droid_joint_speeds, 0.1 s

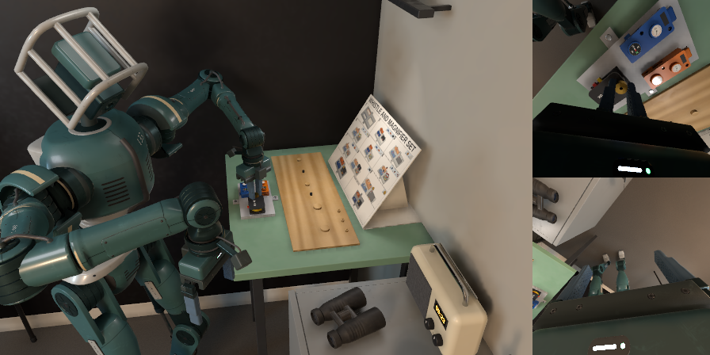R joints 111 43 -96 89 -75 99 -134, 495 -223 260, 0 0 -100, 0 -100 0, 110. L joints 71 98 -91 134 78 -75 -164, 269 379 50, 0 0 -100, 36 93 0, 20. Torso joints 459. Base. Camera 871 -718 904, -38 75 -54, 90 43 -4

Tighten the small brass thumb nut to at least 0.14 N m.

[0.00, 0.00, 0.00, 0.00, 0.00, 0.00, 0.00, 0.00, 0.00, 0.00, 0.00, 0.00, 0.00, 0.00, -0.01, 0.85, 0.000, 0.000, 0.000, 0.00]
